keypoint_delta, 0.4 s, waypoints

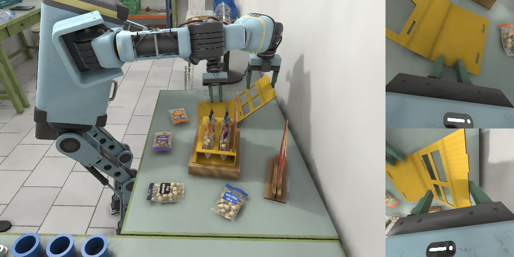R 266 466 903, 0 100 0, 100 0 -4, 84. L 105 587 1003, 6 70 -71, -100 0 -9, 30. Base. Camera 605, 0 60 80, 100 1 0

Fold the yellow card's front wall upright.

R457466502503498501494500501 L500509499495503503504504504 B500500500
